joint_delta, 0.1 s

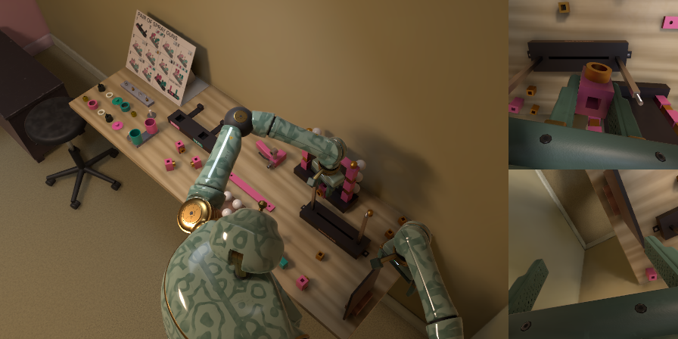R joints 104 37 -85 105 143 -122 112, 440 -152 379, 0 0 -100, 1 100 0, 110. L joints 116 40 -118 97 132 -90 79, 489 223 300, 0 1 -100, -2 100 1, 30. Torso joints 393. Base. Camera -148 -425 1641, 29 51 -81, 84 -53 -3

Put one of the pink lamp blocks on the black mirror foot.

L483400512402529504542470
